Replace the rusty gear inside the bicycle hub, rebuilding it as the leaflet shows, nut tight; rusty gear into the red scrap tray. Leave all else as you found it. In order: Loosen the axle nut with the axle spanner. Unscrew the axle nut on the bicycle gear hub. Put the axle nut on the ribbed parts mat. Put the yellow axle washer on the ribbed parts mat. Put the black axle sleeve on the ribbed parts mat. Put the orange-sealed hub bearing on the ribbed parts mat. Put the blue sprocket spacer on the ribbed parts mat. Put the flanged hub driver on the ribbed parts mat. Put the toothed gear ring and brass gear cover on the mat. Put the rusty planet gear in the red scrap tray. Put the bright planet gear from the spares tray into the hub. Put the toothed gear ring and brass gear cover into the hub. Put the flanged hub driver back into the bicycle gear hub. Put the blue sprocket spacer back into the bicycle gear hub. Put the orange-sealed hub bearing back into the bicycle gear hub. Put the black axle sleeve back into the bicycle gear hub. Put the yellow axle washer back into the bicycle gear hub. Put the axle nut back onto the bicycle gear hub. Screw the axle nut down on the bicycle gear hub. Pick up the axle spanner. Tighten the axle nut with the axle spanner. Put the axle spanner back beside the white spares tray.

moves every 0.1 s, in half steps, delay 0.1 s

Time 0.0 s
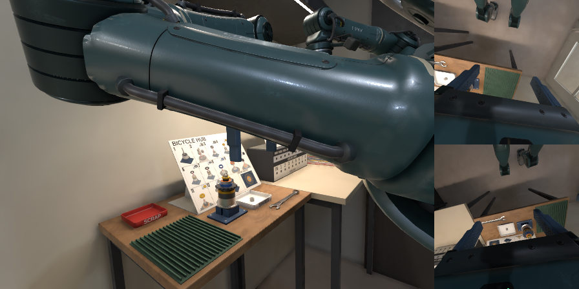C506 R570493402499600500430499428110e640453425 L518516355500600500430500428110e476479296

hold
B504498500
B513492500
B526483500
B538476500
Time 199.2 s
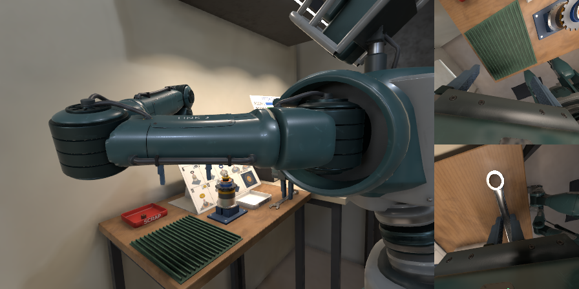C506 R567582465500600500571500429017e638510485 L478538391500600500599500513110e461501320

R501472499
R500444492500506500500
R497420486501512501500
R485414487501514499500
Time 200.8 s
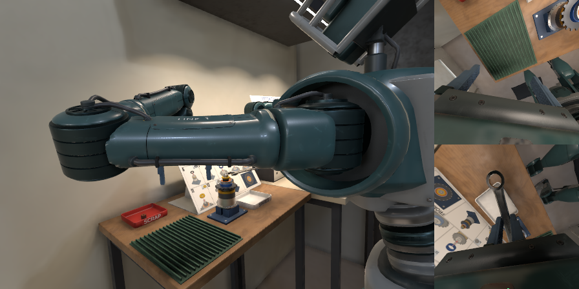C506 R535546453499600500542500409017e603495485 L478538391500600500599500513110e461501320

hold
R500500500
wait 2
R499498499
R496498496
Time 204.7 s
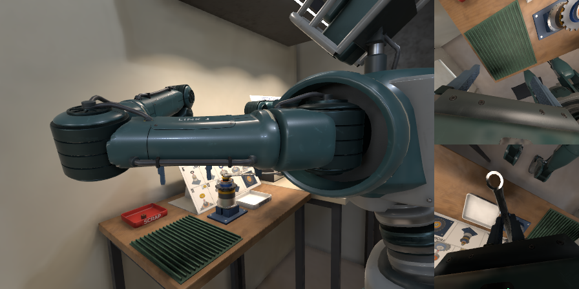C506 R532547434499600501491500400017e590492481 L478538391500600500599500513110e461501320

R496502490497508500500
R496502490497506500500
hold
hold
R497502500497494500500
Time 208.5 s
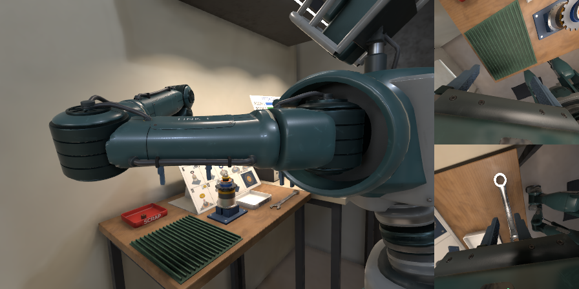C506 R566566466499600500571500430037e639504485 L478538391500600500599500513110e461501320

R474416525501500499540
R471418528501500499540e470466504
R469424528499500499540e470466504
R471440525500500500537e472474503
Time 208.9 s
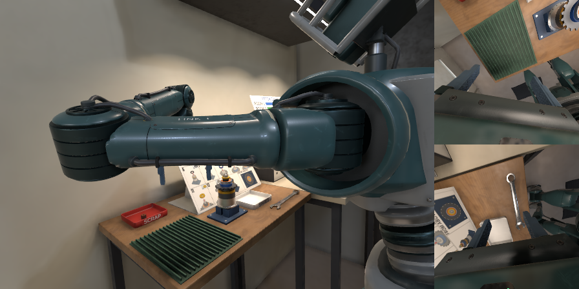C506 R561548471500600500571501430073e635498486 L478538391500600500599500513110e461501320

R479458521
R486476514
R493488507
R497496503
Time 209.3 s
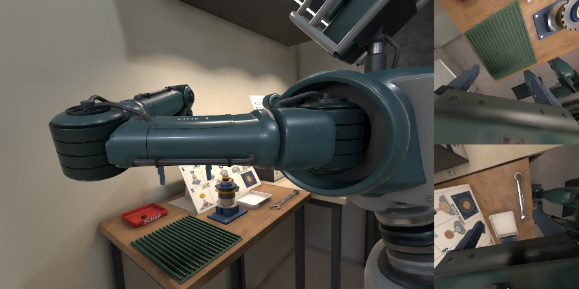C506 R556538475499600500571500430109e630494486 L478538391500600500599500513110e461501320

hold
R500500500
hold
hold
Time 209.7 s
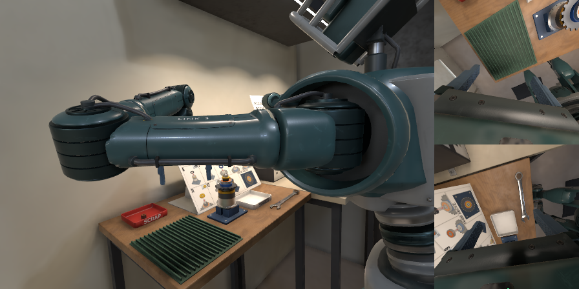C506 R556537475499600500571500430110e630494486 L478538391500600500599500513110e461501320

hold
hold
hold
hold
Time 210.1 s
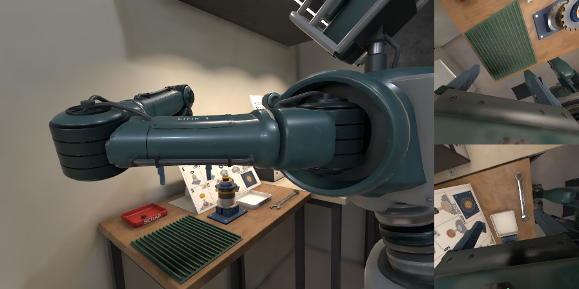C506 R556537475499600500571501430110e630494486 L478538391500600500599500513110e461501320

done
